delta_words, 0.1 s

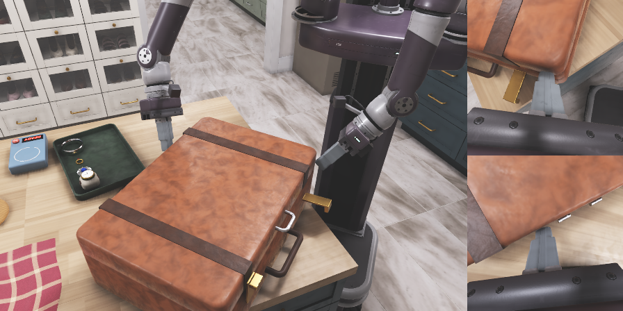R -169 570 758, 13 85 -51, -69 -29 -66, 0. L 217 579 704, -65 76 -5, 31 33 89, 0. Camera 1595, 0 62 78, 100 0 0

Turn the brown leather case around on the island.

R right 1 down 3 near 14 ccw 6 tipright 2 L left 14 up 1 away 26 tipleft 1
